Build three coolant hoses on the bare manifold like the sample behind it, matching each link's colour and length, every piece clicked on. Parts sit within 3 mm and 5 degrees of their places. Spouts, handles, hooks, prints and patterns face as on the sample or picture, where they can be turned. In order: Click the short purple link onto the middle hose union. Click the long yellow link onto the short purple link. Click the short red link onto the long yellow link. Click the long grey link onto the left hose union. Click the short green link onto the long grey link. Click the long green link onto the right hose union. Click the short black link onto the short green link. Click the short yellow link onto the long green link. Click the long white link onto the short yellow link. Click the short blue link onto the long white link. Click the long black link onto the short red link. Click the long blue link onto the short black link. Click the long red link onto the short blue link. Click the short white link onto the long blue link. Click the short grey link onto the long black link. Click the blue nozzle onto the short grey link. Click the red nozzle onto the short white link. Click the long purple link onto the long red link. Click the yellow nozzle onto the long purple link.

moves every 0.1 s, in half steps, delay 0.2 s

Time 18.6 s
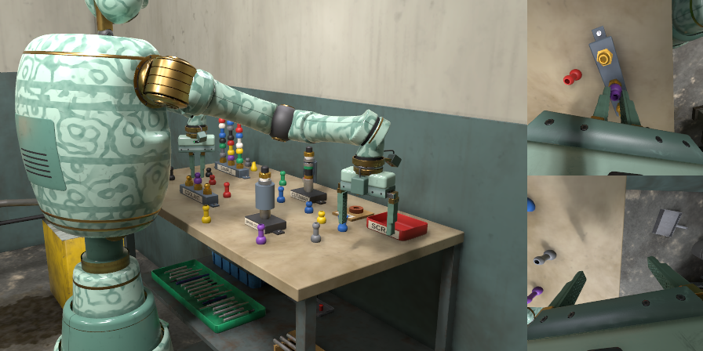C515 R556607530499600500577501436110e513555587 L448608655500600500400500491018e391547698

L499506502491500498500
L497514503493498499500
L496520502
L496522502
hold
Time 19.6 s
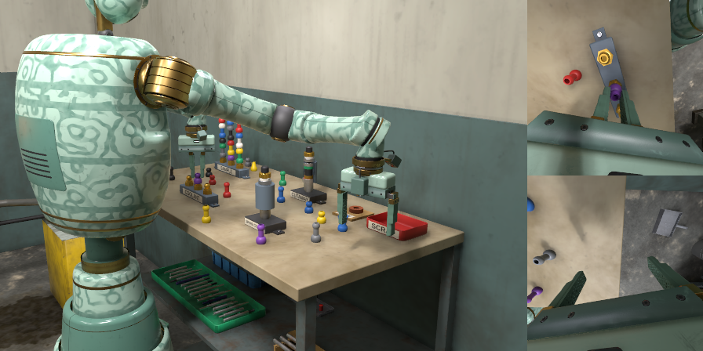C515 R556607530499600500577501436110e513556587 L448609655500600496400500490018e389548698

L497508500500500500526
hold
hold
hold
L500494497
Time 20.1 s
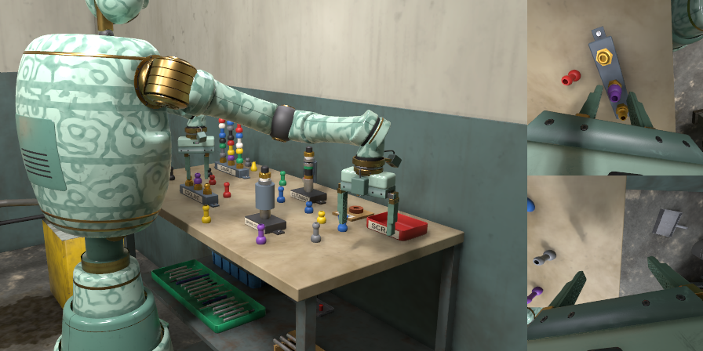C515 R557607530499600500577501436110e513556587 L448610655500600496400500490044e388549698

L502476494497498500500
L503460487494496500500
L508456460490492499500
L513462432489490498500
L519482411487488497500
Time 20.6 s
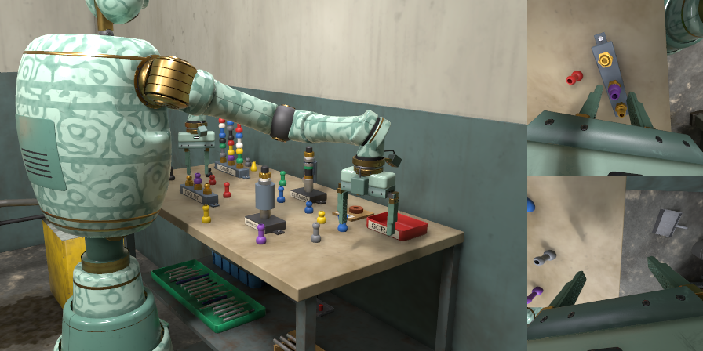C515 R557607530499600500577501436110e513555587 L449604653500600493401500488044e389546699

L522502400487488497500
L524516396484488497500e547536458
L524518396485488495500e544540456
L522518398485488495500e542540452
L522518398487488497500e540536447
